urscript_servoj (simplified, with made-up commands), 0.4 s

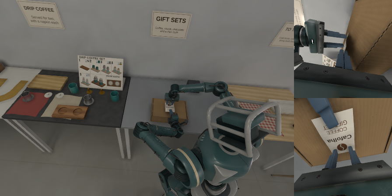R joints 102 13 -111 75 -83 75 90, 556 -61 99, 15 -8 -98, 51 86 1, 35. L joints 81 18 -121 117 -19 -86 24, 480 -21 102, 94 -31 -12, -11 4 -99, 0. Torso joints 338. Base. Camera -50 514 1058, 57 -33 -75, -44 -89 5
right: servoj([1.7860, 0.2263, -1.9407, 1.3045, -1.4547, 1.3162, 1.5769])
right: rq_move(174)
left: servoj([1.4220, 0.3106, -2.1046, 2.0469, -0.3279, -1.5008, 0.4222])
left: rq_move(255)
set_torso([0.338])
set_base([0.000, 0.000, 0.0000])

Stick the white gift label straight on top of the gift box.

right: servoj([1.7801, 0.2255, -1.9434, 1.3041, -1.4591, 1.3108, 1.5786])
set_base([0.000, 0.000, -0.0004])
